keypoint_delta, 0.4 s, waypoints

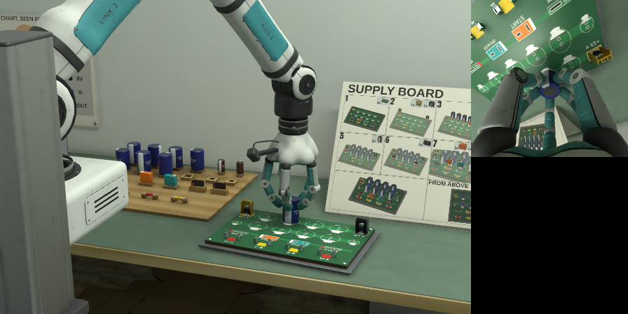R 109 546 1456, -1 100 2, 34 -1 94, 32, tips 0 -23 145, 23 -8 147, 14 20 147, -13 20 146, -22 -7 146. Base. Camera 607, 0 30 96, 100 1 0

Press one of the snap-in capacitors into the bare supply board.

R499490500499499496502499504t500499499i501500498m500501498r500500498l499500498 B500500500
